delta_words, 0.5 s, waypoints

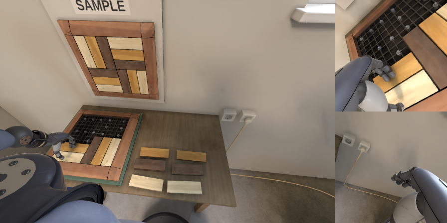R 464 270 76, 0 100 0, 41 0 91, 96, tips 15 -12 123, 21 106 124, 4 106 125, -13 107 122, -28 104 102. L -474 597 302, -2 97 -22, -10 -22 -97, 51, tips 15 -13 124, 24 -79 125, 6 -80 125, -10 -41 65, -22 -40 58. Base. Head 24 47. Camera 656, 0 73 68, 100 0 0

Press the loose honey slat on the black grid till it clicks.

R away 2 tipaway 0 L right 1 down 16 tipaway 0 open 2t500500500i500497501m501498501r500500501l501501502 B500500500 E498501
